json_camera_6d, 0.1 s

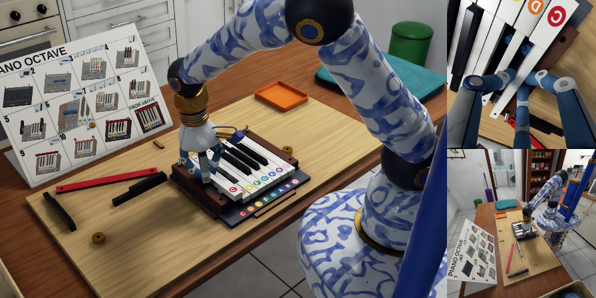R -40 55 1087, 13 78 61, -75 48 -45, 12, tips 0 -17 147, 9 8 145, -9 8 145. Base. Camera 765, -2 -81 -59
{"arm": {"position": [-0.040, 0.055, 1.087], "rotation": [0.644, 0.403, -0.650, -0.754, 0.475, -0.453], "gripper": 0.012, "thumb": [0.000, -0.017, 0.147], "index": [0.009, 0.008, 0.145], "middle": [-0.009, 0.008, 0.145]}, "base": [0.000, 0.000, 0.000]}

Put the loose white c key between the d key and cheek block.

{"arm": {"position": [-0.040, 0.058, 1.089], "rotation": [0.645, 0.404, -0.649, -0.754, 0.475, -0.453], "gripper": 0.000, "thumb": [0.000, -0.009, 0.144], "index": [0.006, 0.004, 0.143], "middle": [-0.006, 0.003, 0.142]}, "base": [0.000, 0.000, 0.000]}
